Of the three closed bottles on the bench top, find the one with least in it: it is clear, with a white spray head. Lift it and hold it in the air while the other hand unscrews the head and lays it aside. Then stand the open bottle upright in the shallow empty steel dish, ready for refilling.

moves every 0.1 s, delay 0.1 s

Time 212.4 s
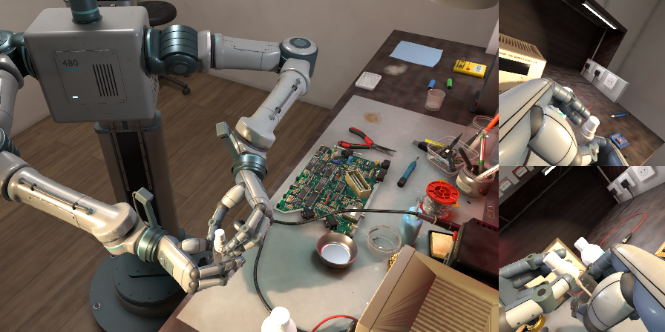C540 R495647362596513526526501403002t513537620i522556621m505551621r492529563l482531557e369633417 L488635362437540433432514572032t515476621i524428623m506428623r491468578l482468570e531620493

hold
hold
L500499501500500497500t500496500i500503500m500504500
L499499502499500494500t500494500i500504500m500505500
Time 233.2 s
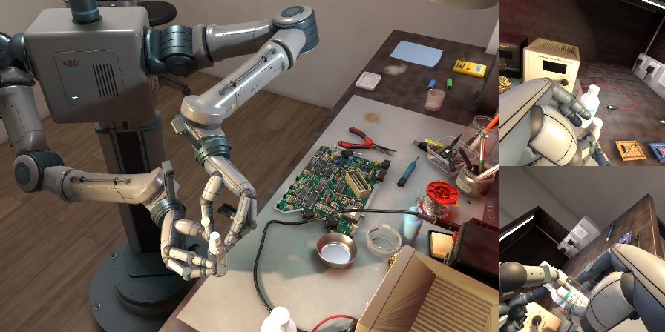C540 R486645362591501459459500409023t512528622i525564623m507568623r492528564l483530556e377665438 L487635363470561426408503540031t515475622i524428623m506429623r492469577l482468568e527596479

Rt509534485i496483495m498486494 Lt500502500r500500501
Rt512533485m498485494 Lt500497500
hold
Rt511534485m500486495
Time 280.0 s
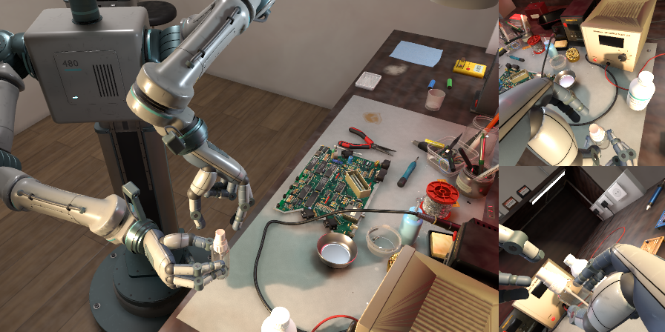C540 R487645362600502506506501400024t514528622i523567622m506567622r492528565l483531557e361649422 L488627364486591462404478484042t515481622i524424623m506424623r492469578l482468570e502568459

L503495500494516495500
L503496500493516495500
L503496500493516495500
L503496500493516496500
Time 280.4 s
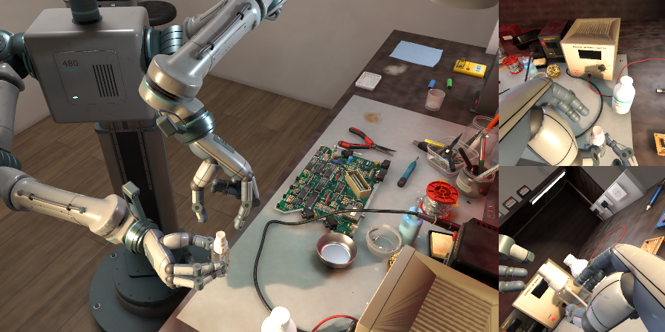C540 R487645362600502506506501400024t516528622i523568622m505567622r492528565l483531557e361649422 L488625364483589457402484507042t515481622i524424623m506424623r492469578l482468570e507569464

Rt502529487i499486496m500486494 L504497501493515497500
L505500501492514498500
L506504502490514500500e526529521
L507507503489513503500e531542523
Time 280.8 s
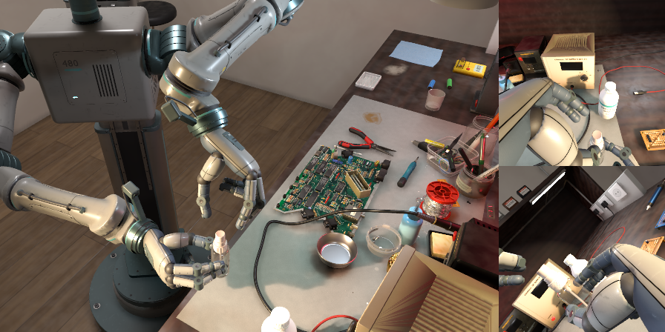C540 R487645362600502506506501400024t515528622i523567622m506567622r492528565l483531557e361649422 L490624364476584452405490531042t515481622i524424623m506424623r492469578l482468570e515574472

L507508503488512505500e529550523
L507509503488512506500e524555523
L506510503488512506500e518555523
L506510503488512505500e512553522
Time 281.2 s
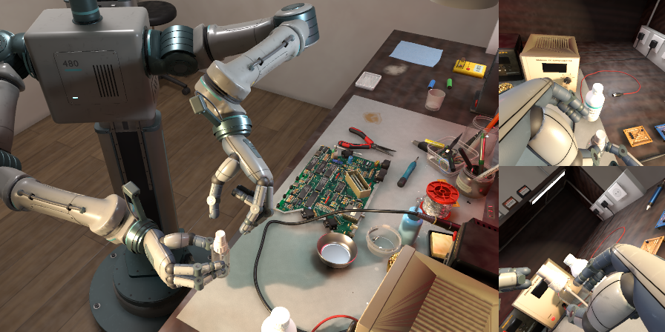C540 R487645362600502506506501400024t515528622i523567622m506567622r492528565l483531557e361650422 L492627365459572444414490550042t515481622i524424623m506424623r492469578l482468570e527595482

L507509503488512505500
L507509503488511506500
L507509503489511506500
L506509503490510505500
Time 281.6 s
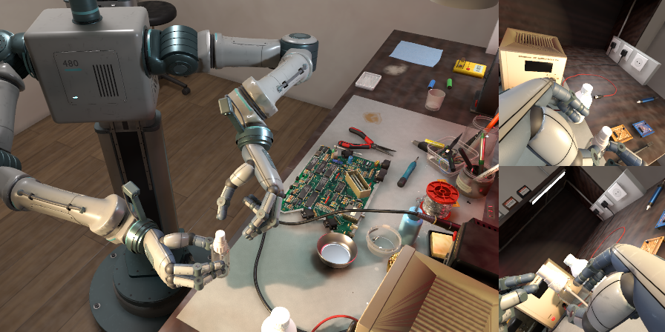C540 R487645362600502506506501400024t515528622i523567622m506567622r492528565l483531557e361649422 L494630366444557441425494566042t515481622i524424623m506424623r492469578l482468570e531616491

L505507502491509504500
L503506501492508504500
L503505501494507503500
L503503501496504502500
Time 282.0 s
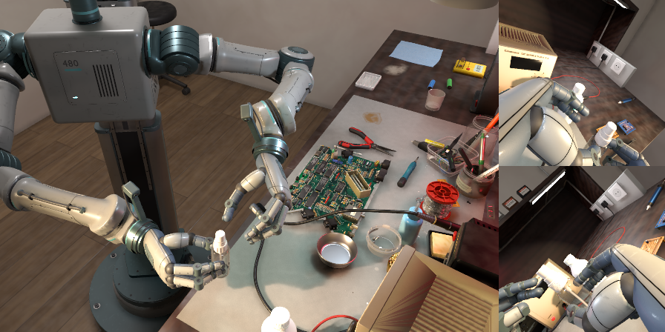C540 R487645362600502506506501400024t515528622i523567622m506567622r492528565l483531557e361649422 L496633367432545443435499576042t515481622i524424623m506424623r492469578l482468570e529629498

hold
hold
L499500500500500500500
Lt500501500i499497500m500502500
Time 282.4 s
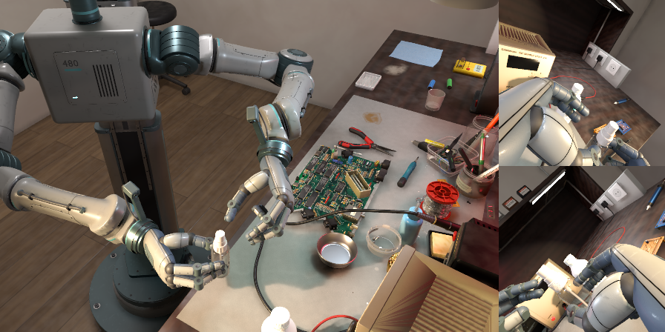C540 R487645362600502506506501400024t515528622i523567622m506567622r492528565l483531557e361649422 L496633367431544443436500577042t515481622i524424623m506424623r492469578l482468570e529630498

Lt500508502i498489500m499512495
Lt500519502i496480499m499524486
Lt500525500i495477496m500534473
Lt500521499i494482496m501526474
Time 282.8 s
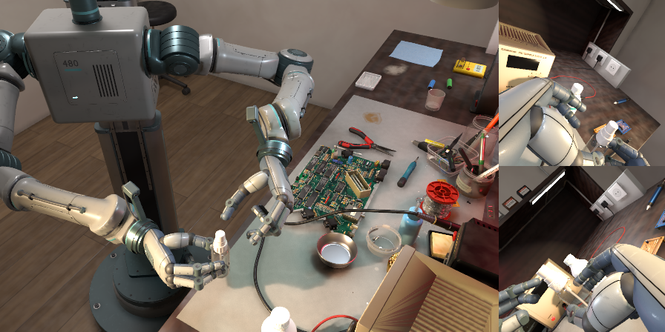C540 R487645362600502506506501400024t515528622i523567622m506567622r492528565l483531557e361650422 L496633367431544443436500577056t515497624i520406622m505447610r492469578l482468570e529630498

Lt500513498i495490497m501515482
Lm501506491
Lm500504493
Lt500498500i499502501
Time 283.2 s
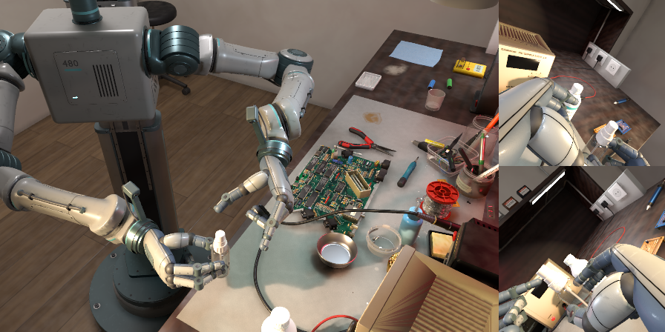C540 R487645362600502506506501400024t515528622i523567622m506567622r492528565l483531557e361650422 L496633367431544443436500577065t515510622i516397619m506462592r492469578l482468570e529630498

Lt500488500i499511503m500501496
Lt500488500i500511503
Lt500489500i500511503
Lt500488500i500510502
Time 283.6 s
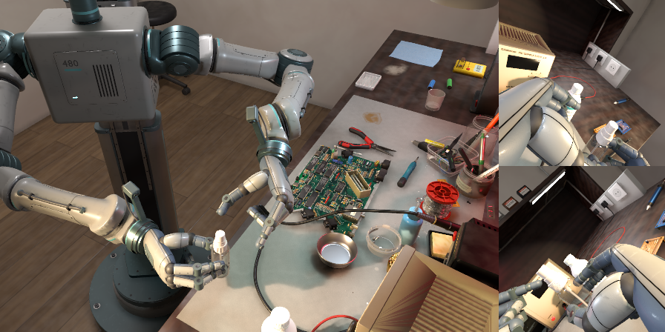C540 R487645362600502506506501400024t515528622i523567622m506567622r492528565l483531557e361650422 L496633367431544443436500577048t515499622i515407622m506464587r492469578l482468570e529630498

Lt500489500i500509501
Lt500490500i500511501
Lt500493500i500512501
Lt500495500i500508500
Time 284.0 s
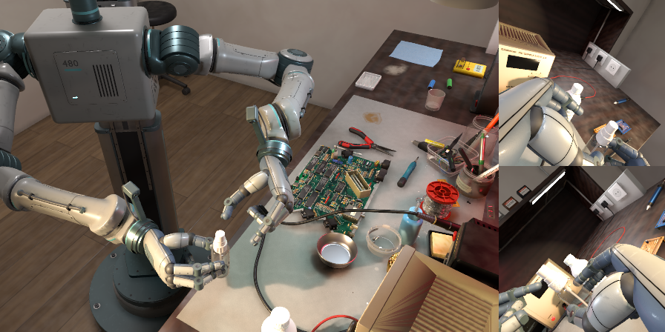C540 R487645362600502506506501400024t515528622i523567622m506567622r492528565l483531557e361650422 L496633367431544443436500577032t515488622i515418623m506464587r492469578l482468570e529630498

Lt500496500i500504500
Lt500495500i500504500
Li500504500
Lt501496499i501512499m500501499r500500498l501500499
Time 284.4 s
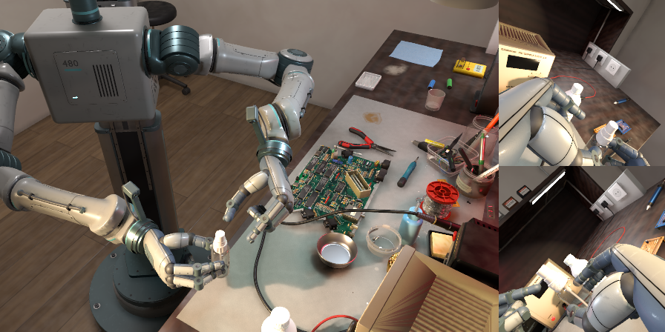C540 R487645362600502506506501400024t515528622i523567622m506567622r492528565l483531557e361650422 L496633367431544443436500577021t515481622i515426623m506464587r492469578l482468570e529630498

Lt500499500i500501500m501500500r499500500l501500500
Lt500498500m500500501
Li499495500m500500501
Lt500498500
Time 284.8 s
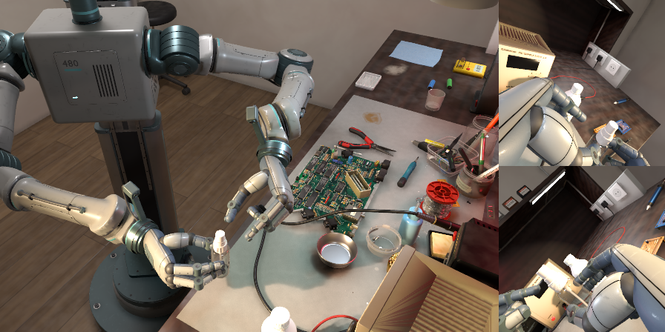C540 R487645362600502506506501400024t515528622i523567622m506567622r492528565l483531557e361650422 L496633367431544443436500577018t515479622i515428623m506464587r491469578l482468570e529630498

Lr500500499
hold
L498502498500501501500
L495504495500501502500
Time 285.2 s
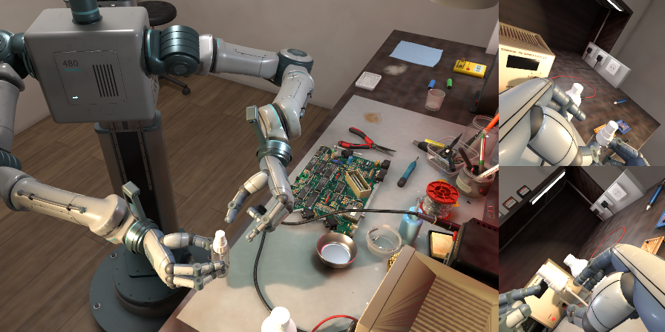C540 R487645362600502506506501400024t515528622i523567622m506567622r492528565l483531557e361650422 L496633367430543443437500577017t515478622i515427623m506464587r491469578l482468570e529630498

L493504492500502503500e503486492
L491504491500502503500e504481493
L491504492500501503500e503481491
L491503492
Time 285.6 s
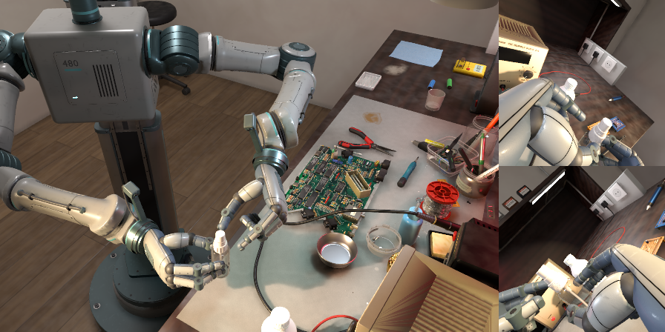C540 R487645362600502506506501400024t515528622i523567622m506567622r492528565l483531557e361650422 L492635364427541445439497579017t515478622i515427623m506464587r491469578l482468570e530625495

L491502492
L491501493
L493501494
L494501495
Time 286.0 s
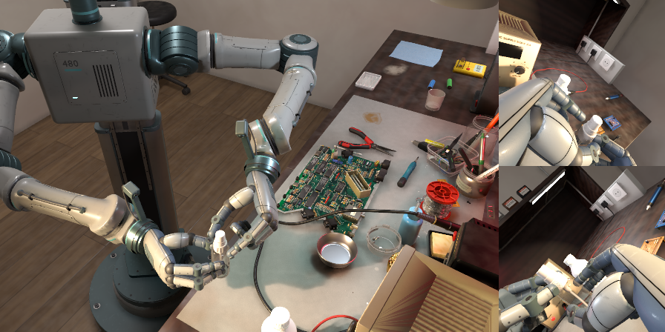C540 R487645362600502506506501400024t515528622i523567622m506567622r492528565l483531557e361650422 L488636361427540445439496579017t515478622i515427623m506464587r491469578l482468570e531616490

L496500497
L498500499
hold
hold
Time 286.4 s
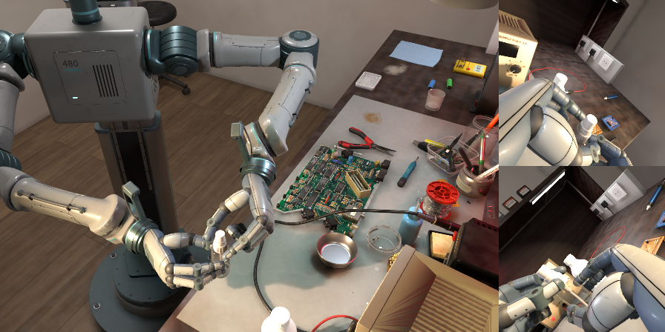C540 R487645362600502506506501400024t515528622i523567622m506567622r492528565l483531557e361650422 L487636360427540445439496579017t515478622i515427623m506464587r491469578l482468570e531614489

Rt502529487i499487497 L499501498499498501500
L497501497498497503500
L496502497497497503500
L496501497497496503500
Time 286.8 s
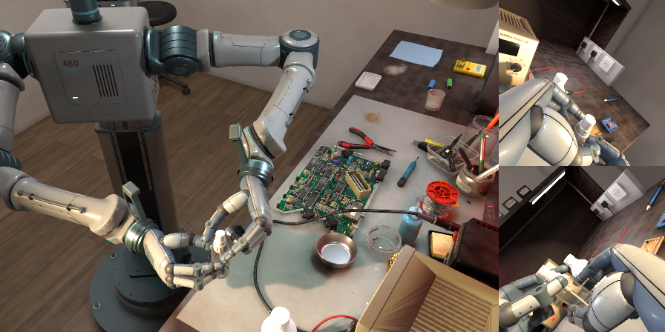C540 R487645362600502506506501400024t514529622i524568622m506568622r492528565l483531557e361650422 L486636359427537443437496578017t515478622i515427623m506464587r491469578l482468570e531614489

L497501497498496503500
L497500498498497503500
L498500499
hold
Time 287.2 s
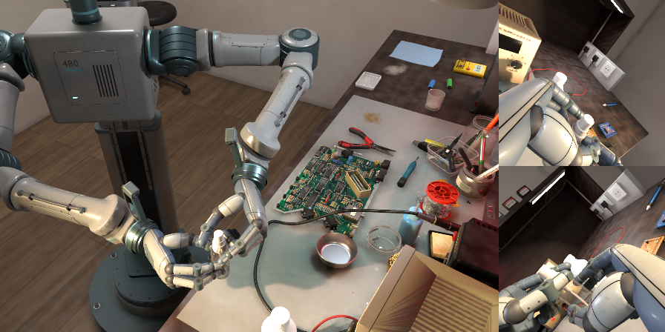C540 R487645362600502506506501400024t514529621i524568622m506568622r492528565l483531557e361650422 L484636358428532438434496575017t515478622i515427623m506464587r491469578l482468570e531612487

hold
Rt505532485i498484496m499482493 Lt500495500i500505500
Rt505535483i498482495m499481492
Rm499480492 Lt500495500i500506500
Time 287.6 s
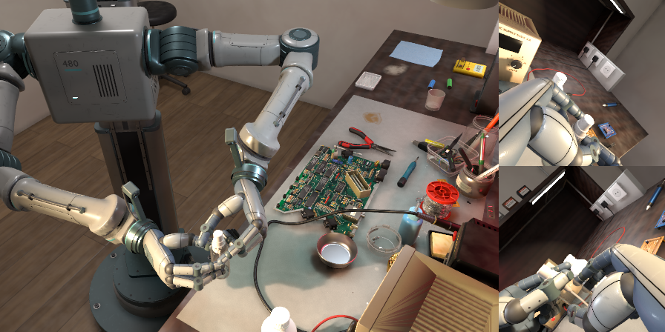C540 R487645362600502506506501400024t514529621i524568623m506568622r492528565l483531557e361650422 L484637358428532438434496575012t515475622i515431623m506464587r491469578l482468570e531612487

Rt506535482 Lt500495500i501506499
Rm500480491 Li501506499
Ri497482495 Lt499496500
Lt500496500i500499500
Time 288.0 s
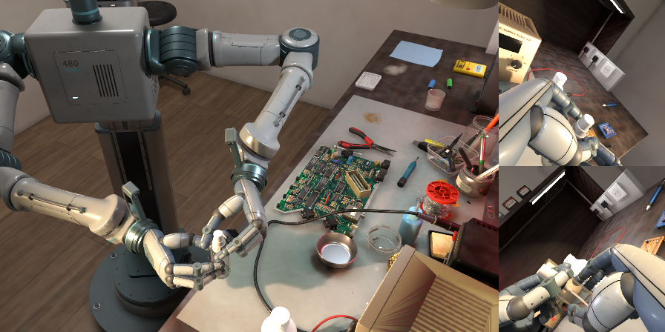C540 R487645362600502506506501400024t515529621i524568623m507568622r492528565l483531557e361650422 L484636358428532438434496575004t515470622i516437622m506464587r491469578l482468570e531612487

Lt499495500
Lt500495500
Lt500495500i500498501
Lt500500499i499496501
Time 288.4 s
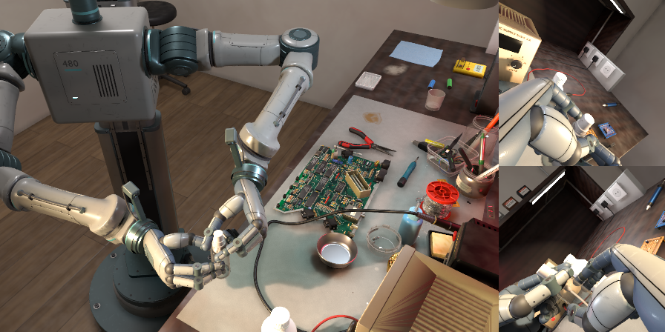C540 R487645362600502506506501400024t515529621i524568623m507568622r492528565l483531557e361650422 L484636358428532438434496575001t515466622i516435622m506464587r491469578l482468570e531612487

Lt501491496i501505499m500500498r500500498l501500499
Lt503478490i503520495m500501496r501501496l501500497
Lt505467482i506533487m500502496l502501496
Lt504468481i505530486m500502496r500501496l502501496
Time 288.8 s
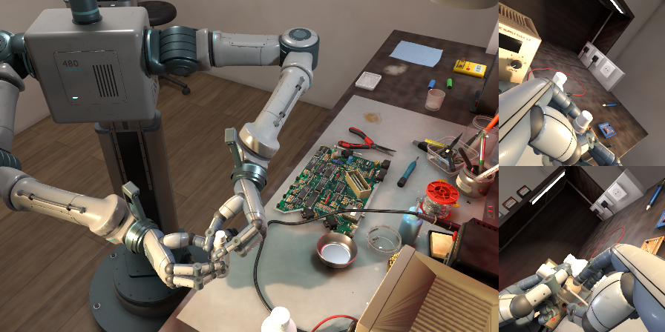C540 R487645362600502506506501400024t515529621i524568623m507568622r492528565l483531557e361650422 L484637358428532438434496575000t516461620i517442621m506464584r491469576l482468568e531612487

Lt504468481m500502496r500501496l502500496
Lt503471483i504520491m500501496r500501496l501501496
L500500500t502478489i502511496m500501496r500501496l501501496
Lt502479490m501501496r500501496l501501496
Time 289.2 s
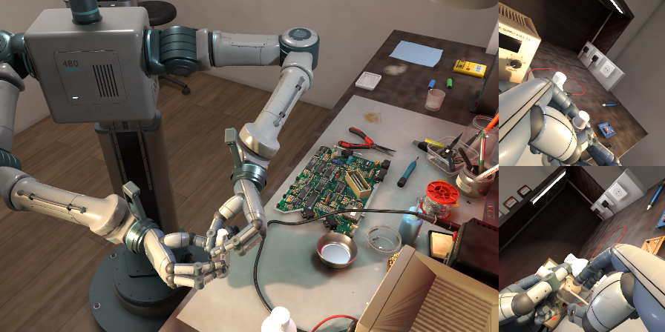C540 R487645362600502506506501400024t515529621i524568623m507568622r492528565l483531557e362649422 L484636358428532438434496575000t517457619i517446620m506466576r492470572l483470562e531612487

Lt502481490i502513495m501501496r500501496
Lt502478488i502519492m500501496r500501496l500500498
Lt503476486i503523489m500501496r500501496l500499498
Lt504473483i504526487r500500496
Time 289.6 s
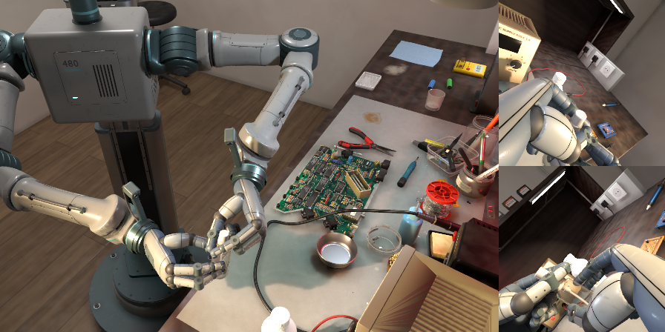C540 R487645362600502506506501400024t514529621i524568623m507568622r492528565l483531557e362649422 L484636358428532438434496575000t516456618i518445620m507467572r492471568l484470559e531612487

Lr500500496l500499499
Lt504473483l500499499
Lr500500497
Lt504472483
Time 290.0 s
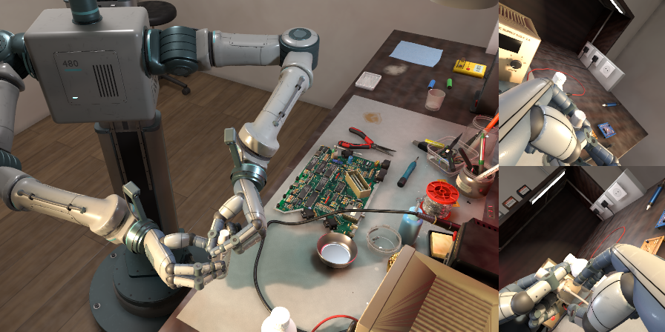C540 R487645362600502506506501400024t514529621i524568623m507568622r492528565l483531557e362649422 L484636358428532438434496575000t516455618i518446620m507467570r492471565l483469556e531612487

hold
Rt507535483m498479491
hold
hold
Lt505472482
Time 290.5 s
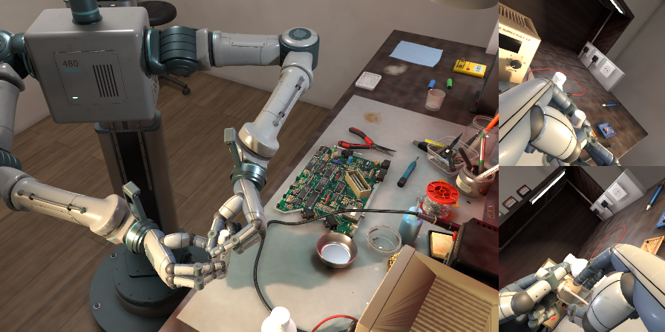C540 R487645362600502506506501400024t514529621i524568623m507568622r492528565l483531557e362649422 L484636358428532438434496575000t516455618i518446620m507467570r492471564l483469556e531612487

hold
hold
Rt507534483i498483495m498480491 Lt502485493i502513495r500500499
Rt507533485m498481492 Lt499500500i500501500r500500501
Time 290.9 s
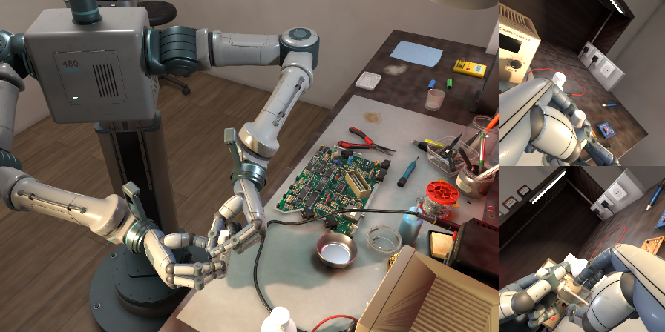C540 R487645362600502506506501400024t515529621i524568623m507568622r492528565l483531557e362649422 L484636358428532438434496575000t517455618i518446620m507467570r492471564l483469556e531612487

Rt506532485i498484496m499482492 Lt500502500i500498500r499500500
Rt506531486m500483493 L500500500499500500500t499504500i499497500r500500499
Ri498485496 Lt499514501i499490501m500500505r500500503l500500502
Rt505531486 Lt499519502i498483502m500498509r500500505l500500508
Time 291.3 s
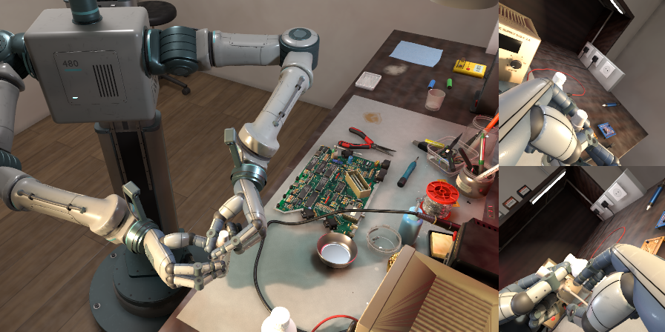C540 R487645362600502506506501400024t516529622i524568623m506567622r492528565l483531557e361649422 L484636358428532438434496575000t517459619i518442621m507467570r492472565l483469556e531612487

Lt498519502i497479502m500498508r499498509l500501508
Rt503530487 Lt499509502i498491501m500500508l500500506
L500500500i499501500m499499507r500499505l500500506
Lt500499501i500506500m499498507r500499503
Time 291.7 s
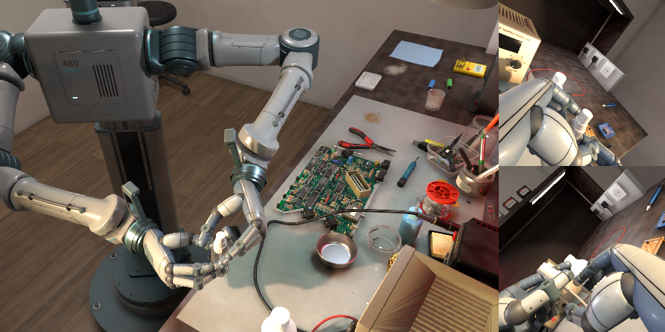C540 R487645362600502506506501400024t517529622i524568623m506567622r492528565l483531557e361649422 L484637358428532438434496575018t515477621i515423623m507466579r491470573l483469564e531612487

Lt500499500r500499503l500500504
Lr500499502l500499502
Rt502530487m499485494 Lm500499503r500499502l500499502
Lm500499503l500499502
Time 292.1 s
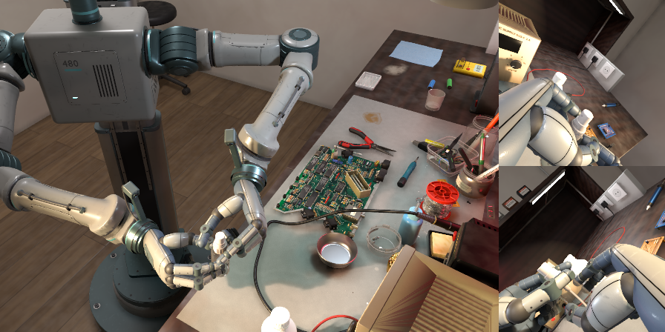C540 R487645362600502506506501400024t517528622i524568623m506567622r492528565l483531557e361650422 L484637358428532438434496575015t515477622i515429623m506464585r492469577l482469568e531612487

L502499502500499500500l500499502
L505499505500498501500m500499502
Rt501530487i499485496 L506500507499495501500
L505501508499491501500m500500499
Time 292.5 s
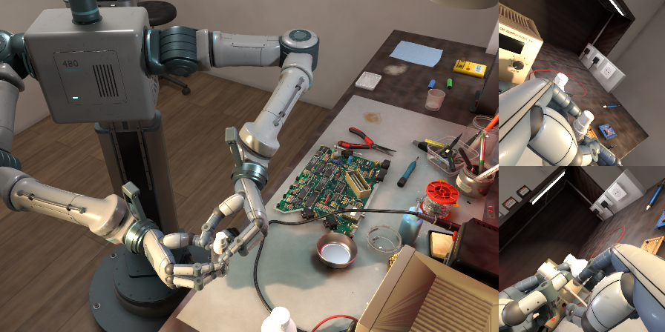C540 R487645362600502506506501400024t517529622i524568623m506567622r492528565l483531557e361650422 L486636359430531436432496573015t515476622i515429623m506463588r492468578l482468570e531615490

L503501506498488501500
L501500504498486501500
L500499503498486501500
L499499502498488501500
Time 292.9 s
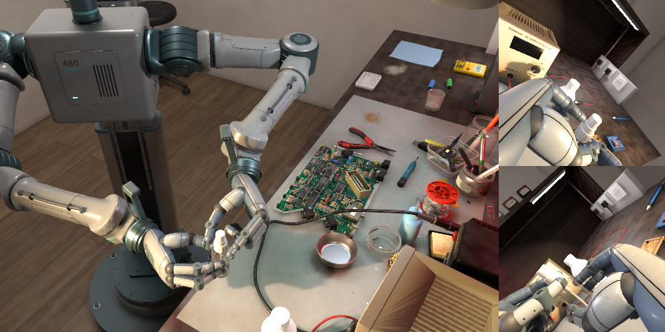C540 R487645362600502506506501400024t515528622i524568623m506567622r492528565l483531557e361650422 L487636361440529425421496561015t515476622i515429623m506463587r492468578l482468570e531617491

L499500502499491501500
hold
hold
hold
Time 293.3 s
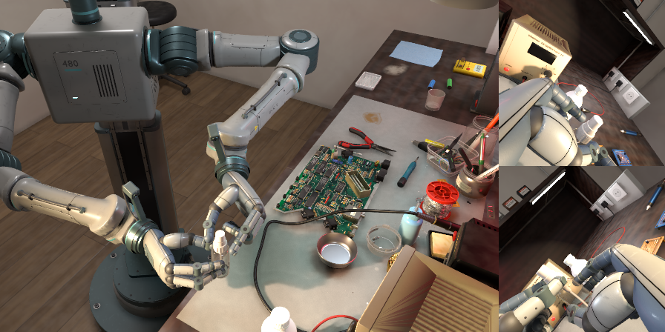C540 R487645362600502506506501400024t515528622i524567623m506567622r492528565l483531557e361650422 L487636361450527418414496551015t515476622i515429623m506463587r492468578l482468570e531614488

Rt504535483i498483495m500482492 L500501501t500495500i500509499
Rt504536482m500481491 L499501501
Ri497483495 L499501501
Rt505536482 Lt500496500i501505499
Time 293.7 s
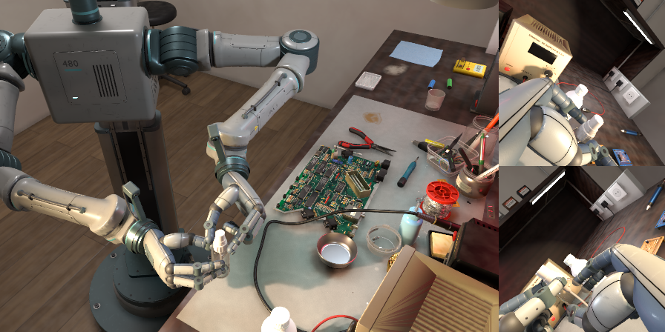C540 R487645362600502506506501400024t514529622i525567622m507568622r492528565l483531557e361650422 L487637362450527418414496551008t515473622i515436622m506463587r492468578l482468570e531614488

Rm498480491 Lt500494499i501507499
Lt502479492i504522493m500502496r500501496l501500498
Rt506536482 Lt504467484i506535486l501501496
Lt505463481i507538482m500502496r500501496l502501496
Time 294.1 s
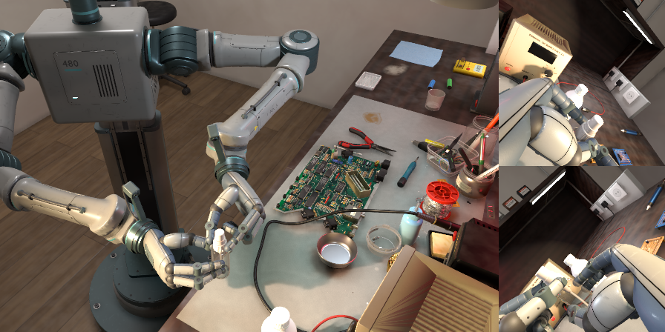C540 R487645362600502506506501400024t514529622i524567622m507568622r492528565l483531557e361650422 L487637362450527418414496551004t515470622i517438622m506464585r492469577l482468569e531614488

Lt505464481i507539481m500502496r500501496l502501496
Lt505463480i507538480m501502496r500501496l501500496
Lm501501496r500501496l501501496
Lt506463480m500501496r500501496l501501496
